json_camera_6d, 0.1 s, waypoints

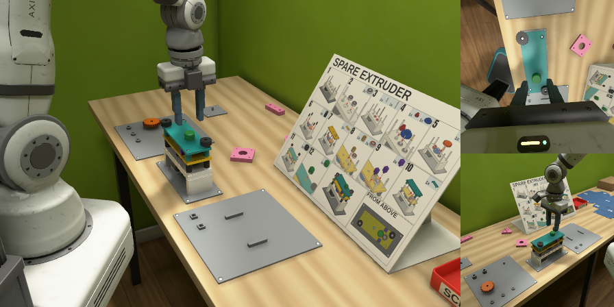R -88 -79 986, 1 87 49, 89 -22 39, 38. Base. Camera 568, 0 -88 -48
{"arm": {"position": [-0.088, -0.079, 0.986], "rotation": [-0.450, -0.434, 0.781, 0.893, -0.225, 0.390], "gripper": 0.038}, "base": [0.000, 0.000, 0.000]}

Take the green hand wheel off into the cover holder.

{"arm": {"position": [-0.088, -0.076, 0.988], "rotation": [-0.450, -0.434, 0.781, 0.893, -0.224, 0.390], "gripper": 0.038}, "base": [0.000, 0.000, 0.000]}
